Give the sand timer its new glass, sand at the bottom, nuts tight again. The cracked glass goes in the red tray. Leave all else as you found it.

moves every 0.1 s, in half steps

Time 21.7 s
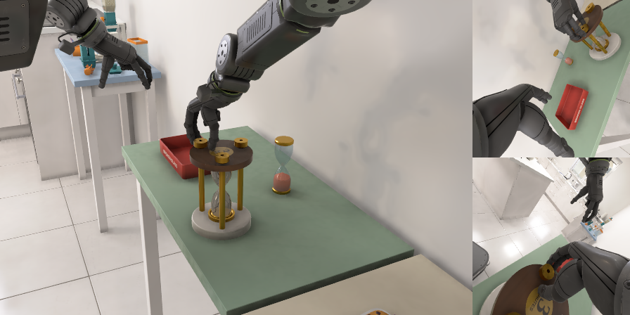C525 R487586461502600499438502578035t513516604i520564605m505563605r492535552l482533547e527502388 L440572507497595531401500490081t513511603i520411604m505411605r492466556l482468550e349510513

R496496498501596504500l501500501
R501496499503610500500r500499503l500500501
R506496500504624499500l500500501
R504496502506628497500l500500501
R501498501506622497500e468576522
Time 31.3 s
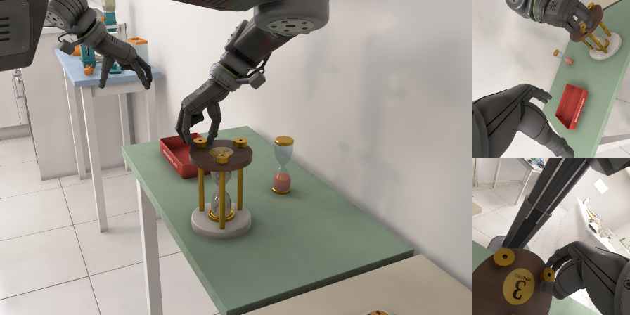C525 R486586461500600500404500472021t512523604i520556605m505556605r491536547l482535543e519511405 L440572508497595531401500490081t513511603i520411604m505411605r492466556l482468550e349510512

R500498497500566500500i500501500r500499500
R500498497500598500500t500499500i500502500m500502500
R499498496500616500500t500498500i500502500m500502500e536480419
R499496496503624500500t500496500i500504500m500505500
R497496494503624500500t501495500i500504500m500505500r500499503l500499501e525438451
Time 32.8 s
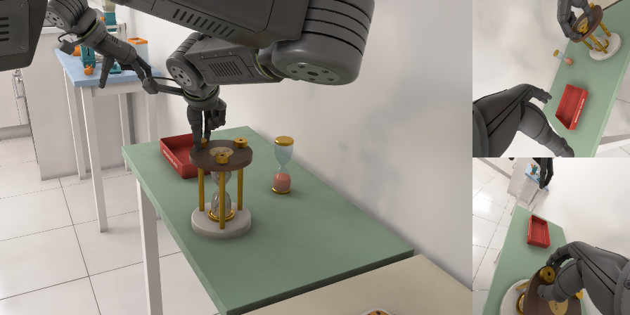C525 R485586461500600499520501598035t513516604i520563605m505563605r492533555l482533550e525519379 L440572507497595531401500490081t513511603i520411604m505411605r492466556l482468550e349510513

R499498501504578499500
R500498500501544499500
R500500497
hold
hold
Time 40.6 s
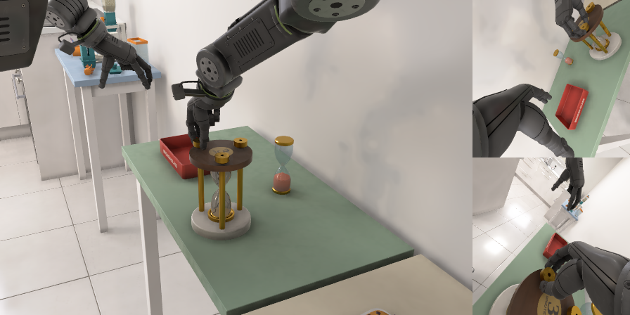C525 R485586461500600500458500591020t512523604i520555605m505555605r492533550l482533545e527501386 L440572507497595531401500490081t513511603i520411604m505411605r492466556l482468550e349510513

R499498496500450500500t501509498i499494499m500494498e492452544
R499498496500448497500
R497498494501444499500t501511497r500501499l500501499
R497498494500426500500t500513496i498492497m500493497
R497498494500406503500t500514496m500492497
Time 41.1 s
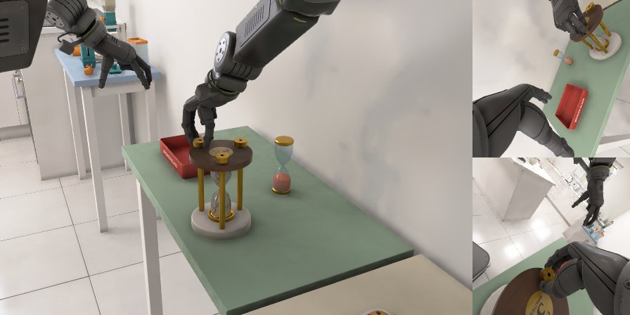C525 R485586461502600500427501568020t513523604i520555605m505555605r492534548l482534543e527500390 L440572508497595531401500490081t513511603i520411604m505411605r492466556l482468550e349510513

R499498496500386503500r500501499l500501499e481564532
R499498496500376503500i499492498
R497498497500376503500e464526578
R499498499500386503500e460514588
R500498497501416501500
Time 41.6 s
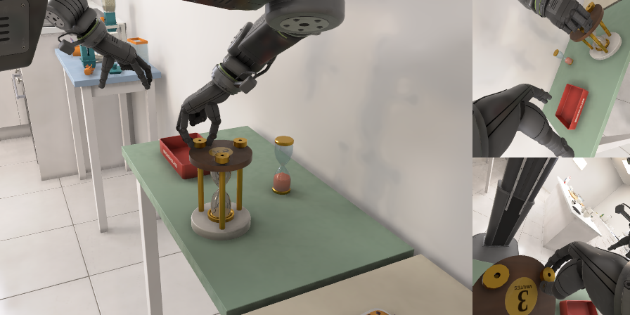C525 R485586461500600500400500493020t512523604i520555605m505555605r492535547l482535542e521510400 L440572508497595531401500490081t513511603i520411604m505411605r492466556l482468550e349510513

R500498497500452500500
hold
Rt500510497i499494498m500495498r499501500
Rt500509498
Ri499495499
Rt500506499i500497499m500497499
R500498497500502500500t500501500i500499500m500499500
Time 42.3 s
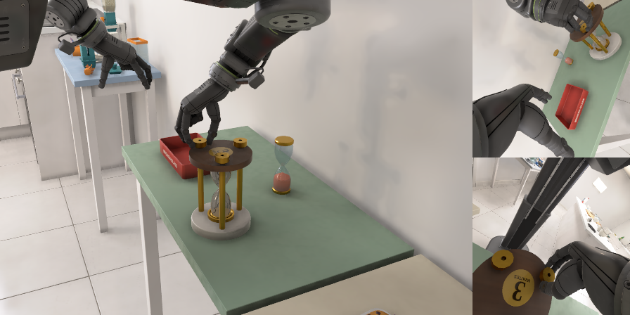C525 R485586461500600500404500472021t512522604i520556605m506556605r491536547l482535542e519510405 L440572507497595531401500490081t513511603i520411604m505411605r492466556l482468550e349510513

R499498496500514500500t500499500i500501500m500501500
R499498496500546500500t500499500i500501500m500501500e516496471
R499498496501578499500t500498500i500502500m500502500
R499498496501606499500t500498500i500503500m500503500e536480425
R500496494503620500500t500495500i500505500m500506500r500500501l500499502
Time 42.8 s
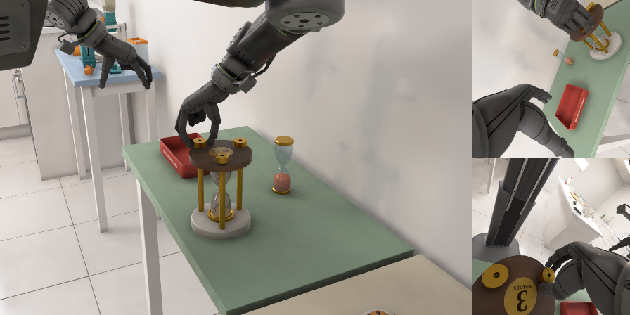C525 R485586461501600499400501507026t512519604i520558605m506558605r491536547l482535542e523508398 L440572508497595531401500490081t513511603i520411604m505411605r492466556l482468550e349510513

R500496494501626501500r500498505e528450440
R502498496501620501500i500503500r500499503l501498505
R499498499501602501500r500499505l501499503e507422499
R497498500503582503500r500499504e501440510
R494496500503566503500r500499504l500500501
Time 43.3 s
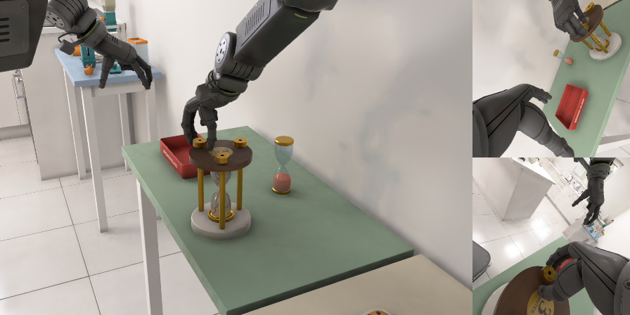C525 R486586461502600499435502576035t512515604i520563605m506563605r491534553l482533547e526496392 L440572507497595531401500490081t513511603i520411604m505411605r492466556l482468550e349510513

R496496498501562504500r500500502l500500501
R500498497501566501500l500500501
R504498499503578500500l500500501
R504496499503596497500l500500501
R503496500503612497500l500500501e480602470
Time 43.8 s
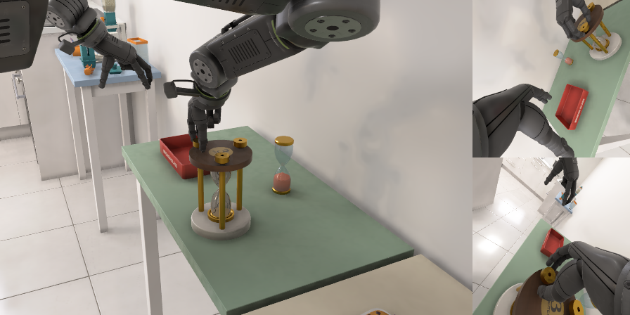C525 R485586460500600498480501598035t512515604i520563605m506563605r491534555l482533548e527510381 L440572507497595531401500490081t513511603i520411604m505411605r492466556l482468550e349510513

R501498501503616497500
R499498501504604499500l501500501e475562523
R497500500504570499500
R499500499
hold
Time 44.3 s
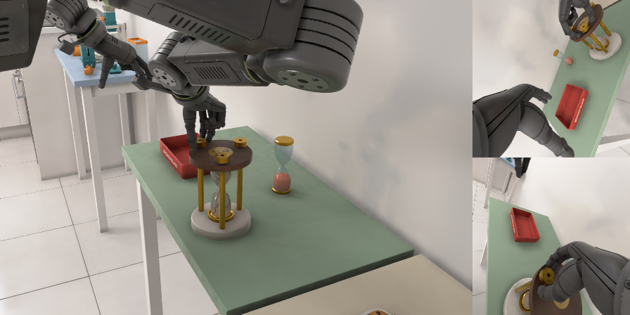C525 R485586461500600500541500591035t512515604i520563605m506563605r491534555l482533549e523523382 L440572508497595531401500490081t513511603i520411604m505411605r492466556l482468550e349510513

hold
hold
Rt500501500i500499500m500499500
R497498497500498500500t500507500i500494500m500493500
Rt500509500i500492500m500492500
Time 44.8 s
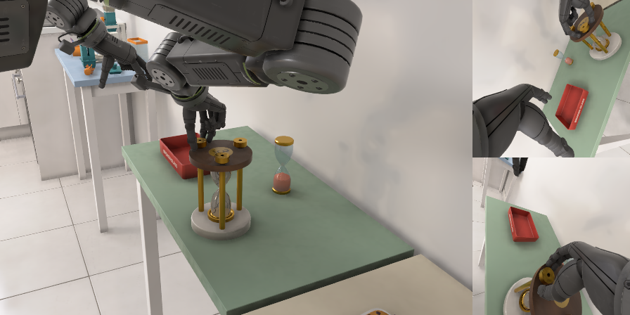C525 R485586461500600500542500591031t512517604i520561605m506561605r491534555l482533550e523523382 L440572507497595531401500490081t513511603i520411604m505411605r492466556l482468550e349510513

R500500497500496500500t501505499i500498500m500498499
R500500497t500499500i500499500m500498500
R500500497500496500500t500501500i500499500
Rt501508499i499495499m500495499r500500499
R500498497500492500500t501514496i499493498m499493497r500500497l500500498
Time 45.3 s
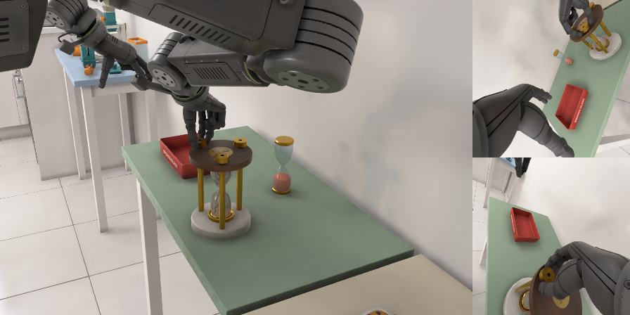C525 R485586461500600500540500592022t513522604i520557605m506556605r491534555l482533550e523523382 L440572507497595531401500490081t513511603i520411604m505411605r492466556l482468550e349510513

R500498497500462500500t501516495i499492498m499493497
R501496499500426500500e519448485
R501496499499400501500t501515496i499492498m500493498r500500498l501500498
R503496500499392501500r500500498
R501498499501402501500r500500498l500500498e516400532
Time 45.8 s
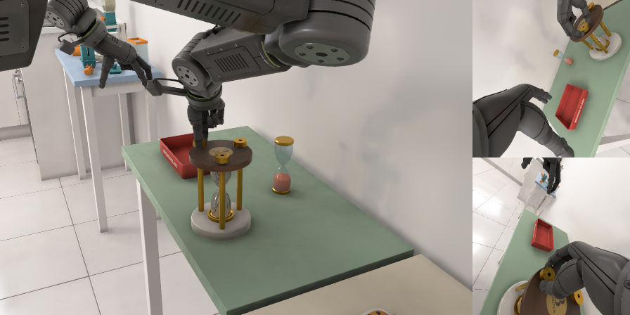C525 R485586460500600499493501600019t513523604i520556605m505555605r492534551l483533546e526513380 L440572507497595531401500490081t513511603i520411604m505411605r492466556l482468550e349510513

R501498499501416501500
R500498497501430501500r500500498l500500498e497406564
R500498497500438500500e488418566 Le503502500
R500498497501444499500e492466538
R499498496501442499500r500501498l500501499
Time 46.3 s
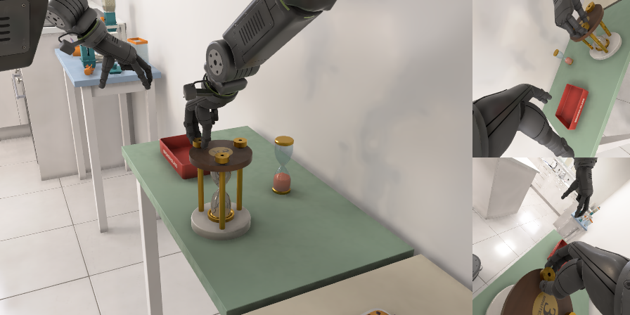C525 R485586461500600499444500583019t513523604i520556605m505555605r492534549l482533544e526495391 L440572508497595531401500490081t513511603i520411604m505411605r492466556l482468550e349510513

R497496497500426500500
R496496496499404501500e493580498
R499496496500382503500t499515496r500501499l500501499
R499498496501368504500e472552557
R497498497501368504500e462530585
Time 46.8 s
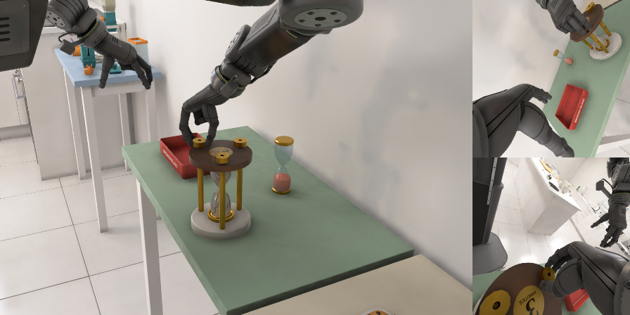C525 R486586461501600499404501529019t513524604i520556605m505556605r492535547l482535543e524508393 L440572507497595531401500490081t513511603i520411604m505411605r492466556l482468550e349510513

R497498497500378503500
R499498499501412501500e467500570
R500498497500450500500
hold
hold
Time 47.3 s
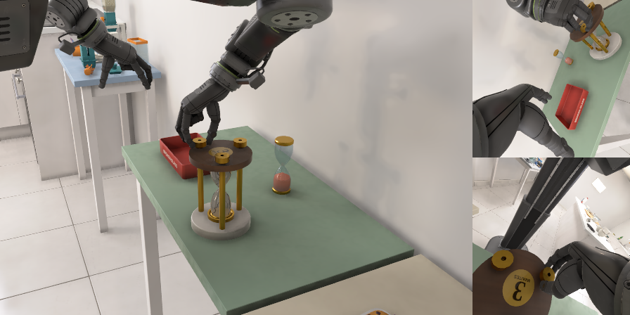C525 R485585461499600500404499472019t512523604i520556605m505555605r492535547l482535542e519509405 L440572508497595531401500490081t513511603i520411604m505411605r492466556l482468550e349510513

hold
hold
R500500497500502500500t499508498i499495499m500496499
R499500496500508500500t500501500i500499500m500499500
R499498496501536499500t500499500i500501500m500501500
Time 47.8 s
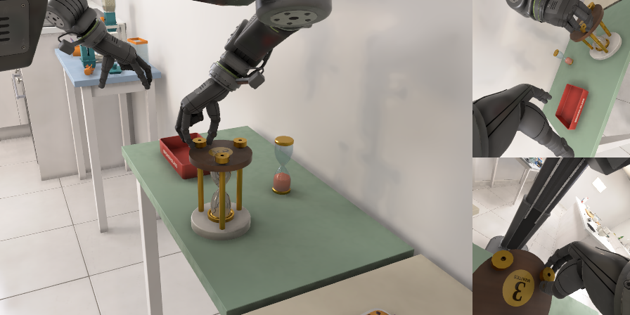C525 R485585461500600500403500474021t512522605i520556605m505556606r492535547l482535543e519509405 L440572508497595531401500490081t513511603i520411604m505411605r492466556l482468550e349510513

R499498496501568499500t500499500i500502500m500502500
R500498497501598499500t500499500i500502500m500502500e533488433
R499498496501616501500t500498500i500503500m500503500
R500498494501624501500t501494500i500505500m500506500r500499502l500500501e530458436
R500498494501624501500r500499505l501498505
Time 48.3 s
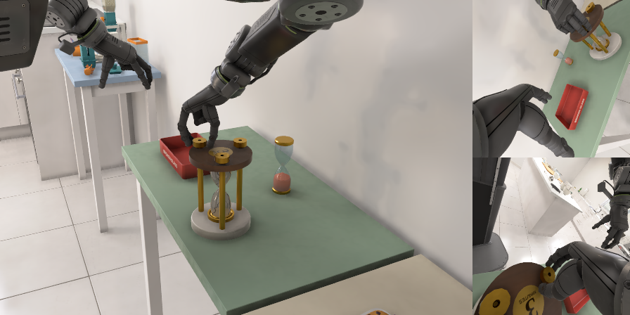C525 R486586461501600499410502544031t512517605i520562605m505561606r492535548l481535543e525505393 L440572507497595531401500490081t513511603i520411604m505411605r492466556l482468550e349510513

R502498496501604501500t500497500r500499504l500499503e512432483
R500498497503582503500l500499504e501438507
R499498499503562503500r500500502l500499503e498456510 Le503502500
R496498496501556504500m501500500l501499503
R496498496500556503500r500500502
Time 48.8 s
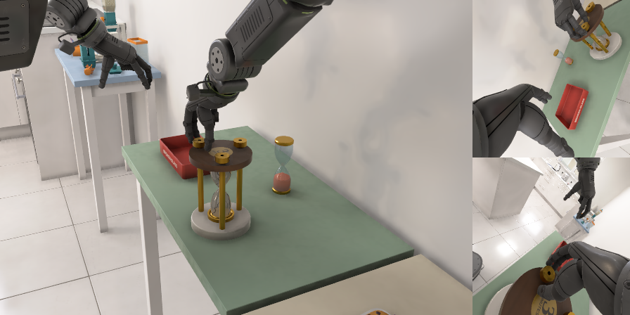C525 R485586460500600499446501584035t512516605i520563605m505563606r492534553l482533549e526495391 L440572508497595531401500490081t513511603i520411604m505411605r492466556l482468550e349510512

R497500494501560501500r500500502
R503498497501566499500l500500501
R501498499503580497500r500500502
R501496501501598499500e484592468
R500496503503610497500
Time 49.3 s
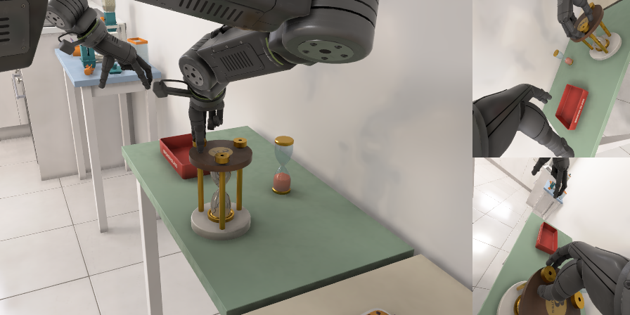C525 R485586460499600499498501600035t512516605i520563605m506563606r492534556l482533550e526513379 L440572507497595531401500490081t513511603i520411604m505411605r492466556l482468550e349510512

R500496503503610497500e474570519
R497496503504582499500
R497498500503548500500
hold
hold
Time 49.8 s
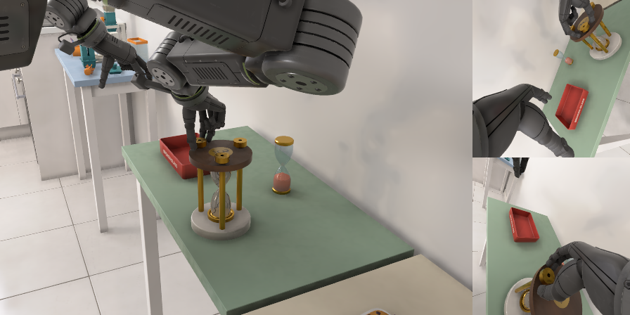C525 R485585461499600500542500591035t512516605i520563605m506563606r492534556l482533550e523523382 L440572508497595531401500490081t513511603i520411604m505411605r492466556l482468550e349510512

hold
hold
Rt500505500i500495500m500495500
R499500499499498499500t500506500i500490500m500489500
Rt500506500i500495500m500494500
R500500497500496500500t500505500i500494500m500494500
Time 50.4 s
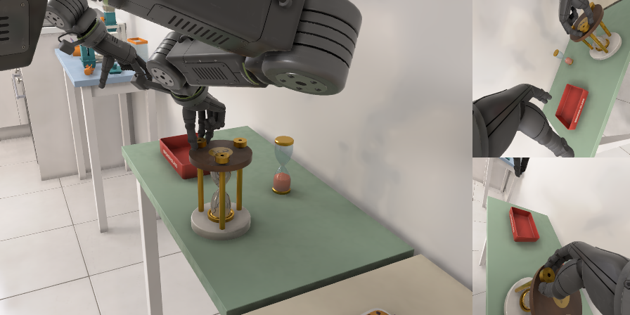C525 R485586461500600500541500591023t512520605i520556606m506556606r492534556l482533550e523523382 L440572507497595531401500490081t513511603i520411604m505411605r492466556l482468550e349510512

Rt500503499i499497499m499497499
R499498496500496500500t501509498i499495499m499494498r500500498l500500499
Rt502515495i499492497m499492496l501500498
R499498496500490500500t502517495i499491497m500492496r500500497
R500498497500462500500i499490497m500491496l501500498e513470490
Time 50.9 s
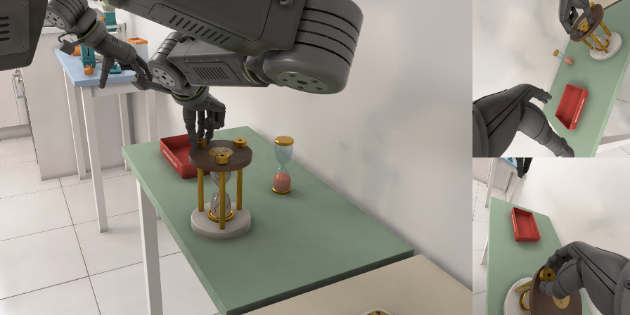C525 R485586461500600500538500592020t513523604i520555605m505555605r492534553l483533548e523523382 L440572508497595531401500490081t513511603i520411604m505411605r492466556l482468550e349510512

R500496497500428500500r500500498l500500498
R501496499500402500500m500491497r500500498l500500498
R501496499500394500500t500516496r500500498l500500498e522412509
R503498497501402501500
R500498497501416501500r500500498l500501498
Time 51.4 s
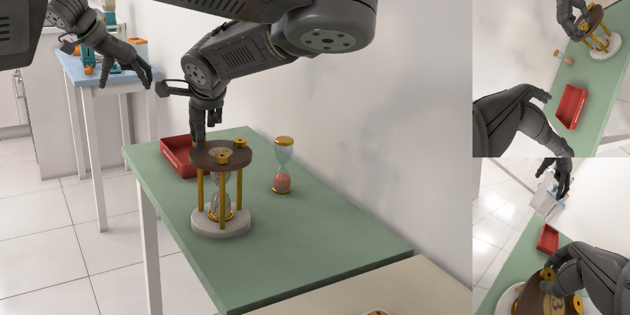C525 R485586461501600499478501598019t513523604i521555605m505555605r492534551l482533546e527509382 L440572507497595531401500490081t513511603i520411604m505411605r492466556l482468550e349510512

R500498497501430501500e498404562
R499498496500440500500e490412570
R500498497500444500500t501516495r500501498l500501499e492462541
R499498496501442499500
R497498494500426500500
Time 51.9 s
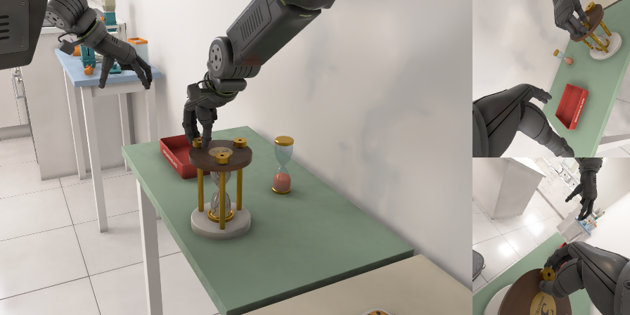C525 R485586461501600499438501578019t513523605i521555605m505554605r492535548l482534544e526496391 L440572508497595531401500490081t513511603i520411604m505411605r492466556l482468550e349510512

R497496494500406503500e494572497
R499496496500384503500t500516495r499501499l500501499
R497498497501370504500
R497498497500370503500e464538578
R499498499500378503500e460514588
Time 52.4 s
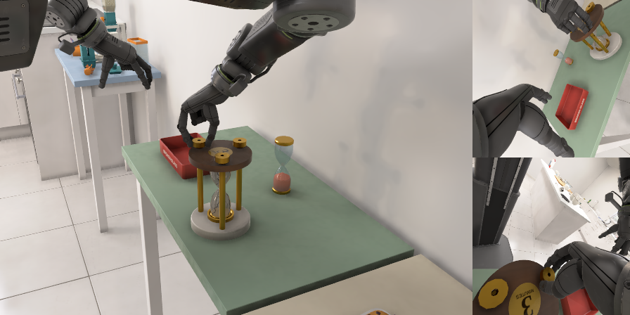C525 R485586460500600500401500512019t513523604i521555605m505555606r491535547l482535543e523509396 L440572507497595531401500490081t513511603i520411604m505411605r492466556l482468550e349510512

R500498497499414501500
R500498497500452500500
hold
hold
hold
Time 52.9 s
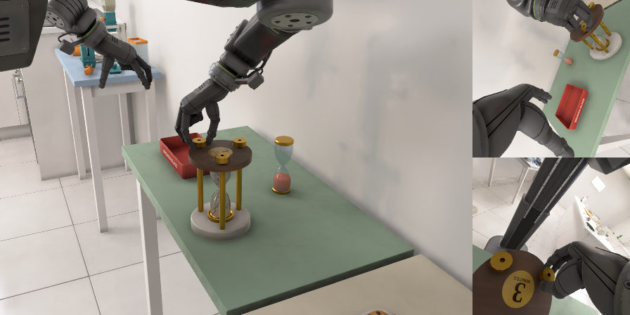C525 R485585461500600500403500474019t513523604i521555605m505555606r491535547l482536543e519509404 L440572507497595531401500490081t513511603i520411604m505411605r492466556l482468550e349510512

hold
Rt499509498i498495499m500495498
R499498496500506500500t500501500i500499500m500499500
R499498496500534500500t500499500i500501500m500501500
R499498496500566500500t500499500i500501500m500502500e524490453
R499498496500598500500t500499500i500502500m500502500
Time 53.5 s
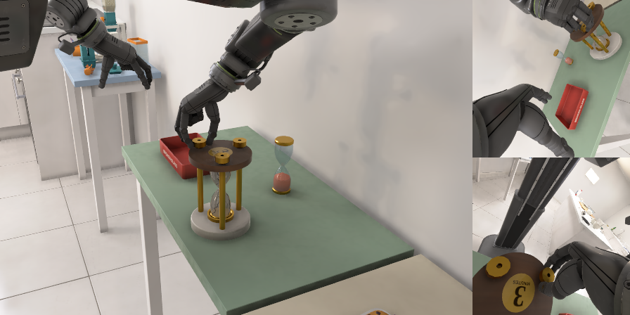C525 R485585461500600500401500489023t513520605i521556606m505556606r491535547l482536543e521509401 L440572508497595531401500490081t513511603i520411604m505411605r492466556l482468550e349510512

R499498496500614500500t500498500i500503500m500503500e533472427
R499498496501622501500t500494500i500506500m500507500r500499502l500499501
R499498496503622500500t500496500m500506500r500499505l501498503e521434461
R500498497503604500500i499504500r500499504l501498504e510422490
R500496500503584500500l500499505e500422517
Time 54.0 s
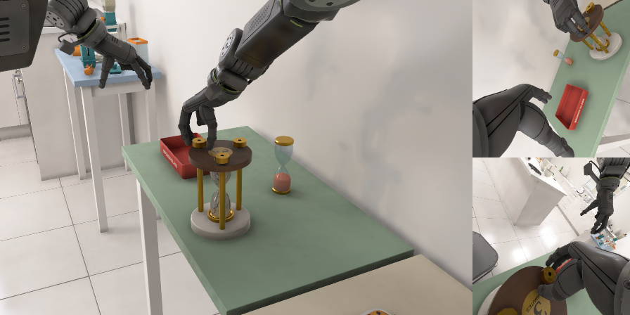C525 R485586460502600499424502565035t513516605i521563606m505563606r491534551l482534545e526499391 L440572507497595531401500490081t513511603i520411604m505411605r492466556l482468550e349510512

R497496500501564504500r500500502
R496498498501556504500l500500503
R496498496501558504500r500500502
R502498496501568501500r500500502
R506496497501584499500
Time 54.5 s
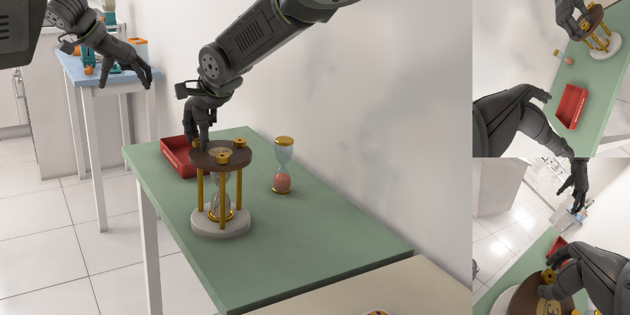C525 R484586460499600499459501591035t513516605i520564606m505564606r491534554l482533550e527502385 L440572508497595531401500490081t513511603i520411604m505411605r492466556l482468550e349510512

R504496499503602497500r500500502e487608452
R501498501503612497500
R499498501503614497500e474584508
R499498501504592499500e477556525
R499498499503558500500
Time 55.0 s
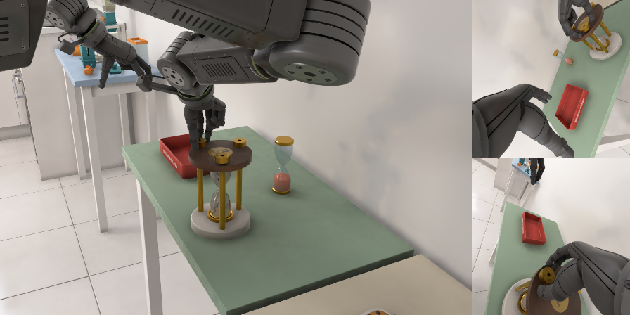C525 R485585460500600499530501595035t513516605i520564606m505564606r491534555l482533550e524521381 L440572507497595531401500490081t513511603i520411604m505411605r492466556l482468550e349510512

R499500499501526499500
hold
hold
hold
R497500497500498500500t500504500i500496500m500496500
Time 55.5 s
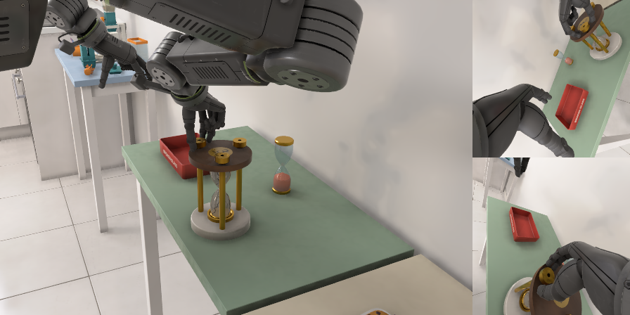C525 R485585460500600500541500591035t513516605i520563606m505564606r491534555l482533550e523522382 L440572507497595531401500490081t513511603i520411604m505411605r492466556l482468550e349510512

Rt500506500i500491500m500490500
R499500496500498500500t500506500i500494500m500494500
R500498497500496500500t500505500i500493500m500493500
R500498497t500501499i500498499m500498499
Rt500507498i499495499m500495498r500500499
